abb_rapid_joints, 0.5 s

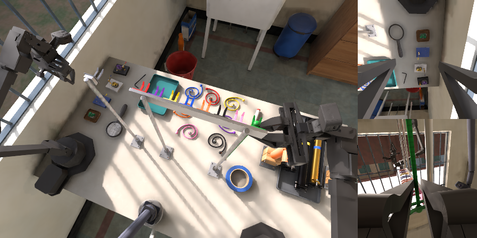R joints 13 -3 87 91 99 -82, 318 -203 461, -37 93 0, -93 -37 4, 10. L joints 0 -19 91 0 109 -3, 300 470 323, 0 0 -100, 5 100 0, 66. Camera 110 -123 910, 33 20 -92, 43 -90 -5
T_ROB_R: MoveAbsJ [13.2,-2.8,87.1,91.0,98.6,-82.2], vmax, fine, tool0;
T_ROB_R: g_MoveTo 10.2;
T_ROB_L: MoveAbsJ [0.1,-19.4,90.8,-0.2,108.8,-2.7], vmax, fine, tool0;
T_ROB_L: g_MoveTo 66.0;

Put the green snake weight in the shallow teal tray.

T_ROB_R: MoveAbsJ [13.5,-2.9,87.2,91.0,98.3,-82.2], vmax, fine, tool0;
T_ROB_R: g_MoveTo 0.3;
